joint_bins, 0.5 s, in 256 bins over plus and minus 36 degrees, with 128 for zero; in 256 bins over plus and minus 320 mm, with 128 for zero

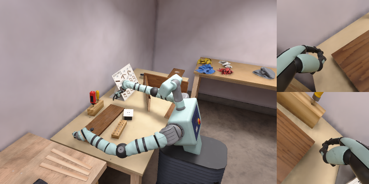R joints 90 44 -38 39 84 -81 35, 782 -298 786, -13 11 -98, 99 -3 -14, 0, tips 28 66 79, 24 92 102, 4 34 54. L joints 74 47 -23 50 84 -59 20, 795 312 767, 16 -32 -94, -98 2 -17, 0, tips 27 -66 79, 24 -93 102, 5 -34 54. Torso joints 91. Base. Camera -22 1180 1787, 33 -82 -47, -92 -39 4

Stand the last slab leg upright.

121 125 127 130 123 137 127 0 128 128 128 128 128 128 128 128 128 124 122 128 123 124 137 121 0 128 128 128 128 128 128 128 128 128 128 128 128 128
